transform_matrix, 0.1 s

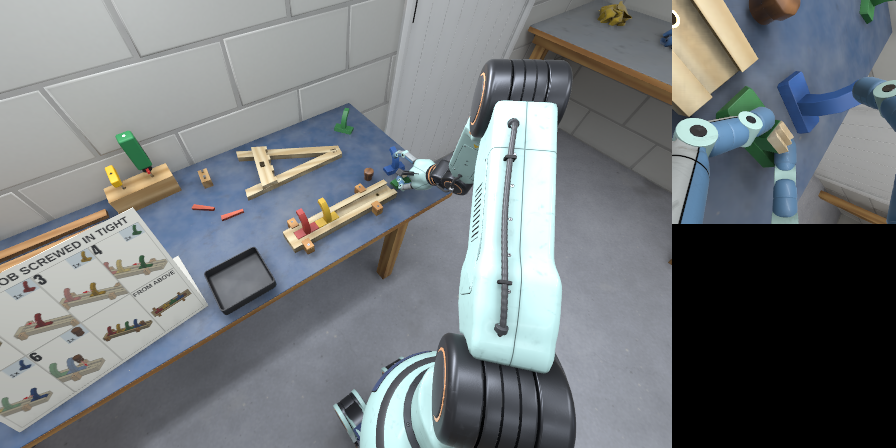R 520 -373 54, 76 -2 -65, 35 -83 44, 49, tips 0 -17 146, 54 31 147, -15 10 146. Base. Camera 34 173 760, 49 -30 -82, -51 -86 0
matrix: 0.544 0.351 0.762 0.520 0.563 -0.826 -0.021 -0.373 0.622 0.441 -0.647 0.054; gripper: 0.049; thumb: 0.000 -0.017 0.146; index: 0.054 0.031 0.147; middle: -0.015 0.010 0.146
base: 0.000 0.000 0.000

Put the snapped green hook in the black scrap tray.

matrix: 0.546 0.348 0.762 0.517 0.561 -0.828 -0.025 -0.371 0.622 0.441 -0.647 0.059; gripper: 0.034; thumb: 0.000 -0.013 0.145; middle: -0.010 0.005 0.144
